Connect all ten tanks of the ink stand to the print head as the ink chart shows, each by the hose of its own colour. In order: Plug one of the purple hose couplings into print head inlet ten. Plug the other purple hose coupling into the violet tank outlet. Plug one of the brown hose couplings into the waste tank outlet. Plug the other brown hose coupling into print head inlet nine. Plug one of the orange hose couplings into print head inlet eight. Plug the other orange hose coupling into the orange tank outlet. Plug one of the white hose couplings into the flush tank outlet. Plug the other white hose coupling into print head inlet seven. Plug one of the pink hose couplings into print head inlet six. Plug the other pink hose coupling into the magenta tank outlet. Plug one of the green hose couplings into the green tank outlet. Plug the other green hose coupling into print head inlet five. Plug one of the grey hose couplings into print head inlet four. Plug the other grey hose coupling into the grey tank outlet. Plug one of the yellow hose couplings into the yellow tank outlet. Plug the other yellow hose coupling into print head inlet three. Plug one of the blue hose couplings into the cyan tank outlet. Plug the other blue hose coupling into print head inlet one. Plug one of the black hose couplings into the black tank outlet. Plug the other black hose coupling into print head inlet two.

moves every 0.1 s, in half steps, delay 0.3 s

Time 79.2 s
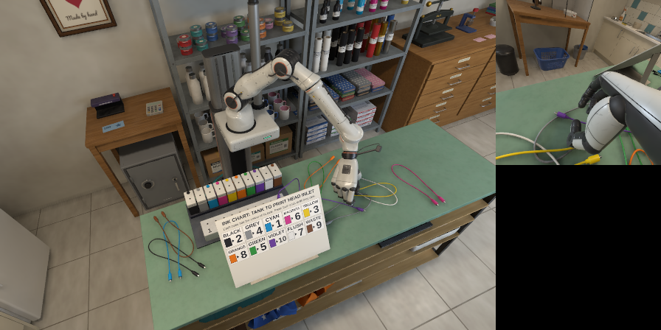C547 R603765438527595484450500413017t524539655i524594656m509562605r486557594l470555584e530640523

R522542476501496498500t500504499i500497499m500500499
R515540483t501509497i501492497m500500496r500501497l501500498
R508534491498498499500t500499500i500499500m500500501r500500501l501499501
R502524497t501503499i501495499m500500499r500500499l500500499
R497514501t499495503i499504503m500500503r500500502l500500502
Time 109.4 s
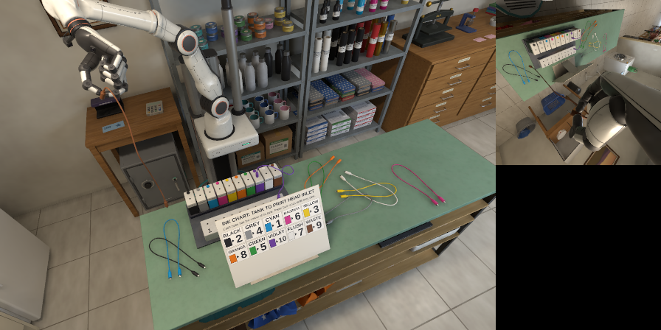C547 R383611432498550413583549526000t524552654i526578657m509565589r486561579l469560572e427613533

hold
hold
hold
hold
hold
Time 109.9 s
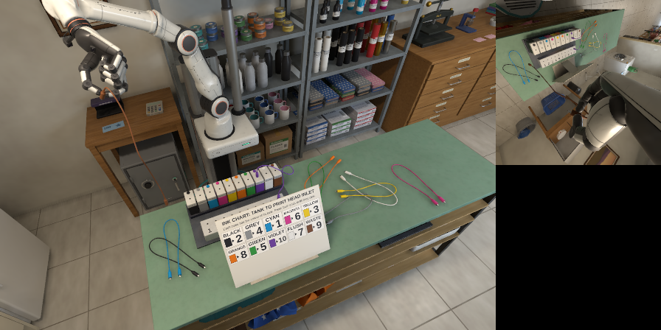C547 R383611432498550413583549526000t524552654i526578657m509565589r486561579l469560572e427613533

hold
hold
hold
hold
hold
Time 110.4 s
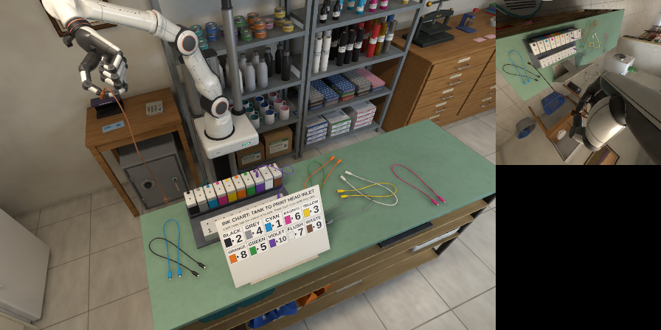C547 R383611432498550413583549526000t524552654i526578657m509565589r486561579l469560572e427613533

hold
hold
hold
hold
hold
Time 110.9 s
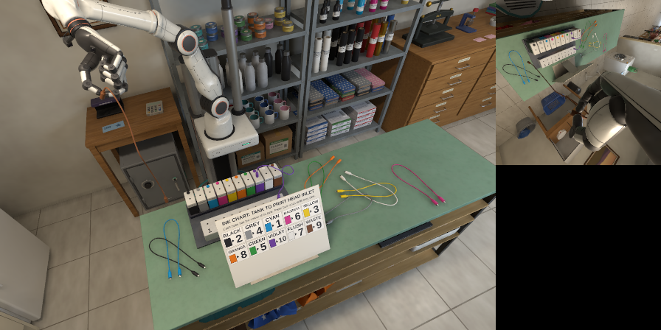C547 R383611432498550413583549526000t524552654i526578657m509565589r486561579l469560572e427613533

hold
hold
hold
hold
hold
